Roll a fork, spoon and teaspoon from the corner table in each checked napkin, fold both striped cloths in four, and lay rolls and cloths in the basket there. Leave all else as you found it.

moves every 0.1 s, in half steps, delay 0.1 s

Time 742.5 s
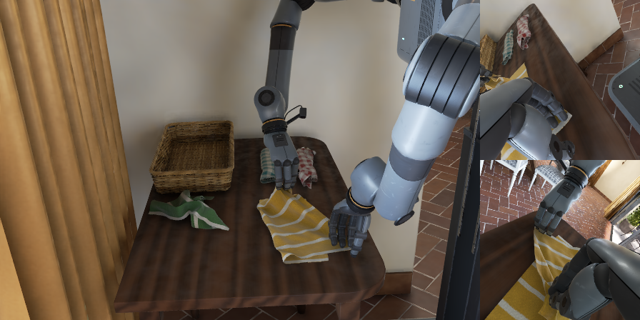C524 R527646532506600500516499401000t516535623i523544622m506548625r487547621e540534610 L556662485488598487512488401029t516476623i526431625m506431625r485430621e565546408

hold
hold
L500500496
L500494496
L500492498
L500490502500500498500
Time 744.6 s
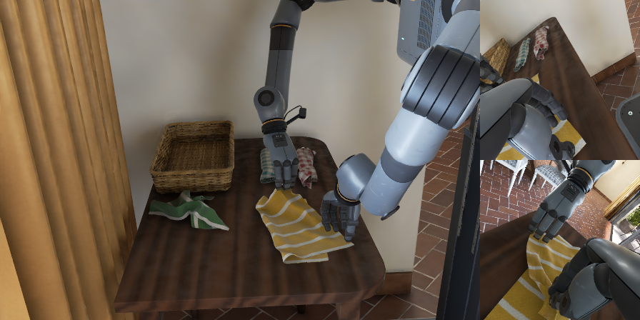C524 R527646532506600500516499401000t516535623i523544622m506548625r487547621e540534610 L554659497501600500520500402031t516477623i526429625m506429625r485429621e566551409

L495508511502486502500e510518501
L497504506e500508504
L500502502500498500500e500504502
hold
hold
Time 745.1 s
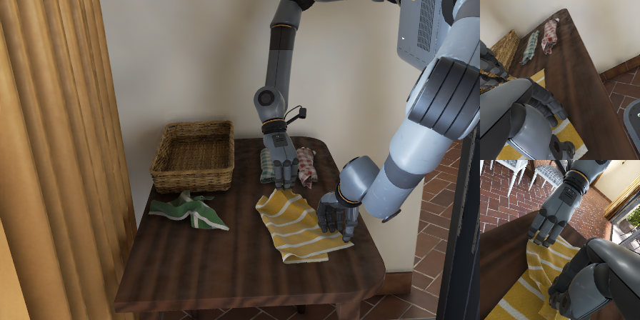C524 R527646532506600500516499401000t516535623i523544622m506548625r487547621e540534610 L553661498500600501529501404032t516477623i526429625m506429625r485429621e568554409

hold
hold
L500510500
L500520500
L500518502
L500512500
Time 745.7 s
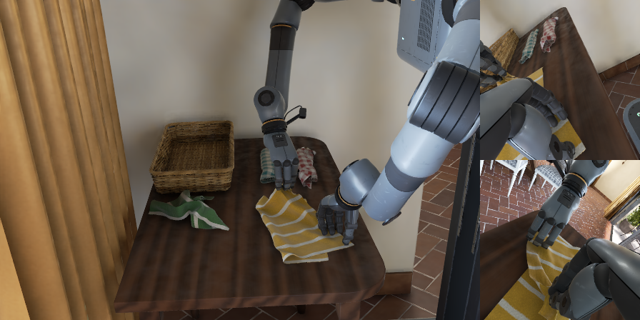C524 R527646532506600500516499401000t516535623i523544622m506548625r487547621e540534610 L553663498500600501529501404032t516477623i526429625m506429625r485429621e569556409

hold
L500514498
hold
Lt501500501m500498501
Li500498500
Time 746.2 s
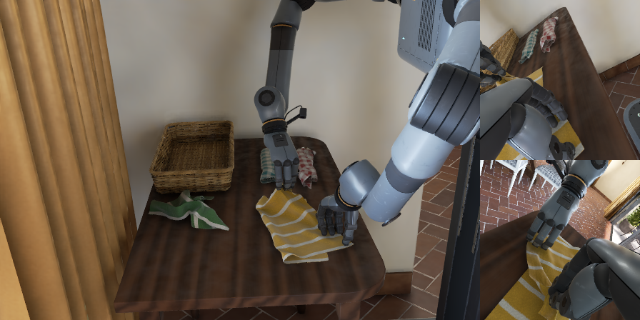C524 R527646532506600500516499401000t516535623i523544622m506548625r487547621e540534610 L553663499499600501529501404031t516478623i526430624m506430624r485429621e569556409

Lt501499501m500497501
Lt501497500i500502500m500501500r500503500
Lt501495500i500504500m500504500r500505500
L500514500r500505500
Lt500494500i500504500m500504500r500505500
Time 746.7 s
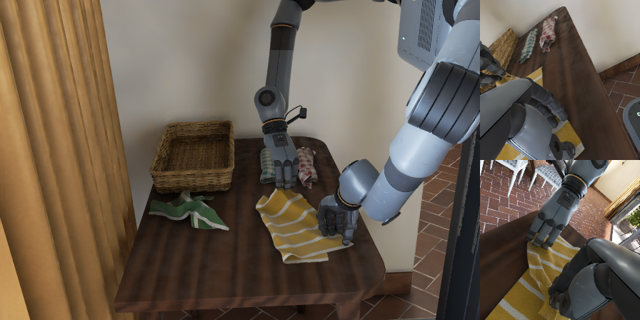C524 R527646532506600500516499401000t516535623i523544622m506548625r487547621e540534610 L553663499500600501529501404029t516477624i525432624m506432624r486432621e568556410

Li500504500m500504500r500505500
Lt501493499i500504500m500504500r500505500
Lt501492499i500504500m500504500r500506500
Li500504500m500504500r500506500
Li500504500m500504500r501506500
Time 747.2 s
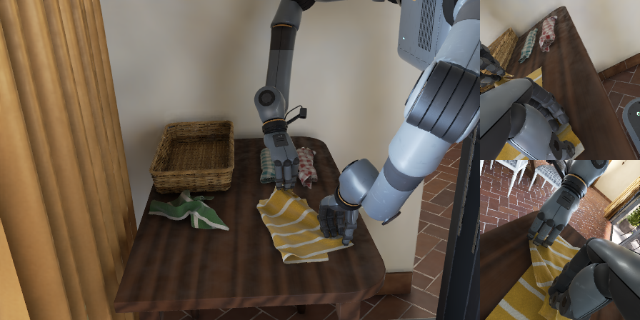C524 R527646532506600500516499401000t516535623i523544622m506548625r487547621e540534610 L553663499500600500529500404022t516476624i525438625m506439624r486441621e567556410

Li500504500m500504500r501506500
Lt501492499i500505500m500504500r501506500
Li500505500m500504500r501506500
Lt501492500i500505500m500505500r500505499
Lt501493500i500505500m500505500
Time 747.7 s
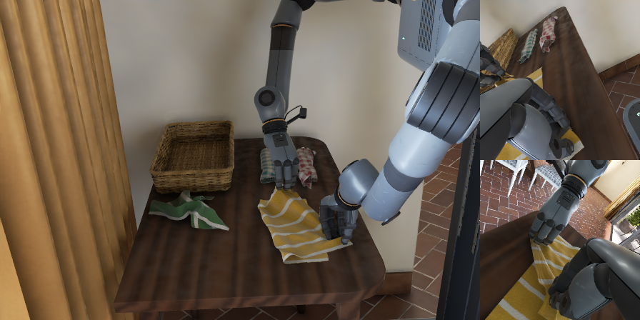C524 R527646532506600500516499401000t516535623i523544622m506548625r487547621e540534610 L553663499500600501529501404013t516473624i524443625m506444624r487450621e568556410

Lt501492500i499505500m500505500
Lt501491499i499506499m500505500r500501500
Lt501490499i499506499m500505500
Lt501489499
Lt501489499
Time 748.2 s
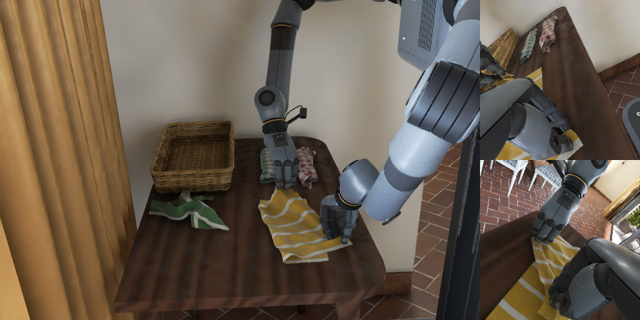C524 R527646532506600500516499401000t516535622i523544622m506548625r487547621e540534610 L553663499500600500529501404002t516469625i524451624m506451625r487452621e567556410

Lt501489499m500501500
Lt502483495i499507498m500505498
Lt504471489i499514494m500508496
Lt506463483i498519491m500511494
hold
